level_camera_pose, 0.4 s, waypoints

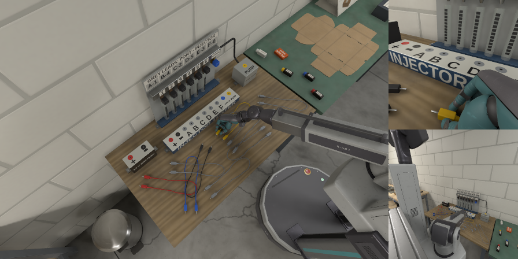R 118 1155 532, -36 82 -44, -78 0 63, 0, tips 16 37 122, 16 65 122, 6 37 87, -9 32 78, -19 32 71. Base. Camera 1949, -2 90 43, 100 2 0
R529789383464582456422500563000t500500500i500500500m500500500r500500500l500500500 B500500500

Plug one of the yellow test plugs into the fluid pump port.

Rt500510496i501491498m500498496r500499496l502499496
